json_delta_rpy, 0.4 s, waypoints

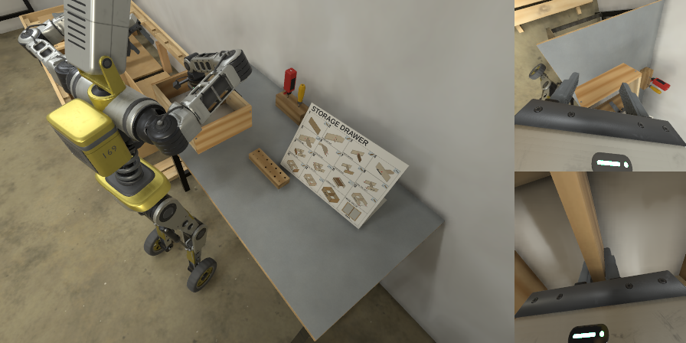R 401 34 164, 0 0 -100, 29 96 0, 15. L 425 374 315, 33 -34 -88, 61 -63 48, 75. Base. Camera -248 -745 1001, 48 35 -80, 59 -81 0

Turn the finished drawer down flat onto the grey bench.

{"right": {"position": {"x": -1.7, "y": 0.8, "z": -4.9}, "rotation": {"roll": 0.0, "pitch": -0.3, "yaw": 0.0}, "grip": 0.00}, "left": {"position": {"x": -1.2, "y": 0.4, "z": 0.5}, "rotation": {"roll": 0.0, "pitch": -0.1, "yaw": 0.0}}}
